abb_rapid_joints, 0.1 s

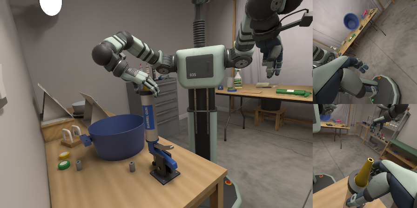R joints 127 31 28 72 -10 -81 -58, 494 -186 338, -50 9 -86, 19 98 0, 79, tips 13 -6 104, 17 85 105, 3 85 105, -11 86 102. L joints 133 3 1 63 -56 -114 -150, 488 224 377, -1 -1 -100, 87 -49 0, 46, tips 13 -10 104, 20 -69 105, 5 -68 105, -8 -34 56. Torso joints 762. Base. Camera 1052 32 433, -92 -30 -24, -29 95 -10
T_ROB_R: MoveAbsJ [126.9,31.3,27.9,72.2,-9.9,-81.1,-58.1], vmax, fine, tool0;
T_ROB_R: g_MoveTo 79.1;
T_ROB_R: Set_thumb [12.9,-6.4,104.1];
T_ROB_R: Set_index [17.4,85.2,105.2];
T_ROB_R: Set_middle [3.1,85.4,105.1];
T_ROB_R: Set_ring [-10.7,86.0,101.9];
T_ROB_L: MoveAbsJ [132.9,2.6,1.2,62.8,-56.3,-113.8,-150.2], vmax, fine, tool0;
T_ROB_L: g_MoveTo 46.3;
T_ROB_L: Set_thumb [12.5,-9.6,104.2];
T_ROB_L: Set_index [19.9,-68.6,105.3];
T_ROB_L: Set_middle [5.3,-68.4,104.8];
T_ROB_L: Set_ring [-8.1,-33.8,55.5];
Set_torso [762.3];
Set_base [0.0,0.0,0.0];

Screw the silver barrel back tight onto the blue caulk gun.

T_ROB_R: MoveAbsJ [126.6,31.3,28.1,71.8,-9.9,-81.2,-58.0], vmax, fine, tool0;
T_ROB_R: g_MoveTo 76.8;
T_ROB_R: Set_thumb [12.9,-4.4,104.1];
T_ROB_R: Set_index [17.4,83.2,105.2];
T_ROB_R: Set_middle [3.1,84.4,105.1];
T_ROB_R: Set_ring [-10.8,84.0,101.9];
T_ROB_L: MoveAbsJ [132.6,2.6,1.3,62.5,-56.1,-113.9,-150.4], vmax, fine, tool0;
T_ROB_L: g_MoveTo 46.4;
T_ROB_L: Set_thumb [12.4,-9.7,104.2];
T_ROB_L: Set_index [19.9,-68.8,105.3];
T_ROB_L: Set_middle [5.3,-68.5,104.8];
T_ROB_L: Set_ring [-8.2,-33.9,54.8];
